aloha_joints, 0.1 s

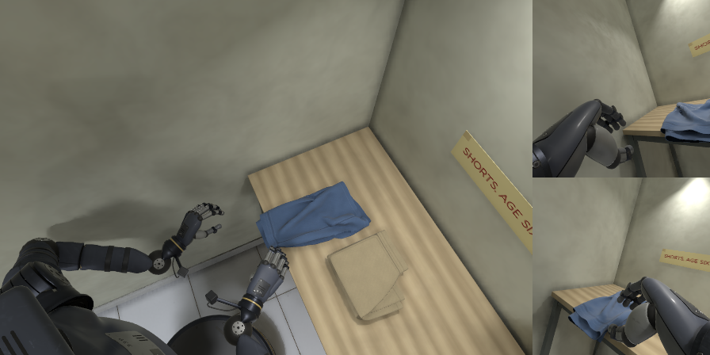R joints 12 28 -69 114 -58 -61 106, 448 -6 889, 64 36 -68, 76 -17 63, 40, tips 15 19 124, 21 74 125, 5 74 125, -12 75 121, -28 76 109. L joints -3 49 -53 107 -84 -51 144, 458 205 851, 76 -30 -57, -64 -24 -73, 36, tips 15 -21 124, 21 -72 126, 4 -72 125, -13 -73 122, -28 -75 109. Torso joints 753. Base. Camera 287 -238 1916, 32 34 -89, 60 -79 -9
[-0.061, 0.859, -0.918, 1.867, -1.466, -0.887, 2.514, 0.37, 0.015, -0.021, 0.124, 0.021, -0.072, 0.126, 0.004, -0.072, 0.125, -0.013, -0.073, 0.122, -0.028, -0.075, 0.109, 0.208, 0.486, -1.212, 1.986, -1.013, -1.067, 1.851, 0.42, 0.015, 0.019, 0.124, 0.021, 0.074, 0.125, 0.005, 0.074, 0.125, -0.012, 0.075, 0.121, -0.028, 0.076, 0.109, 0.753, 0.000, 0.000, 0.000]

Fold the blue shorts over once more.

[-0.061, 0.859, -0.918, 1.867, -1.466, -0.887, 2.514, 0.37, 0.015, -0.021, 0.124, 0.021, -0.073, 0.125, 0.004, -0.073, 0.126, -0.013, -0.073, 0.122, -0.028, -0.075, 0.109, 0.266, 0.531, -1.194, 2.057, -0.811, -1.056, 1.693, 0.42, 0.015, 0.019, 0.124, 0.021, 0.074, 0.125, 0.005, 0.074, 0.125, -0.012, 0.075, 0.121, -0.028, 0.076, 0.109, 0.753, 0.000, 0.000, 0.000]
